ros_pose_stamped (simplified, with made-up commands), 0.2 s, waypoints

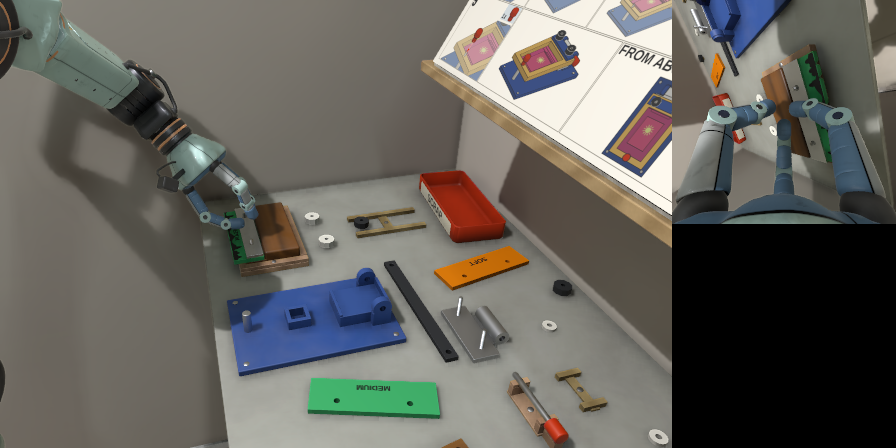R 419 154 71, 45 -50 -74, -13 78 -61, 18, tips 0 -19 145, 13 8 145, -14 8 145. Base. Camera 145 -558 523, 45 72 -53, 85 -53 0
pose: {position: {x: 0.4190, y: 0.1543, z: 0.0714}, orientation: {x: -0.136, y: 0.923, z: -0.300, w: 0.201}}
gripper: {position: 0.0178}
thumb: {thumb_x: 0.0000, thumb_y: -0.0194, thumb_z: 0.1454}
index: {index_x: 0.0134, index_y: 0.0078, index_z: 0.1447}
middle: {middle_x: -0.0136, middle_y: 0.0079, middle_z: 0.1446}
base: {forward: 0.0000, left: 0.0000, turn_left: 0.000}

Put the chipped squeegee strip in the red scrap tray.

pose: {position: {x: 0.3950, y: 0.1666, z: 0.0706}, orientation: {x: -0.267, y: 0.868, z: -0.337, w: 0.248}}
gripper: {position: 0.0256}
thumb: {thumb_x: 0.0000, thumb_y: -0.0210, thumb_z: 0.1470}
index: {index_x: 0.0178, index_y: 0.0106, index_z: 0.1465}
middle: {middle_x: -0.0177, middle_y: 0.0108, middle_z: 0.1465}
base: {forward: -0.0001, left: -0.0001, turn_left: 0.000}
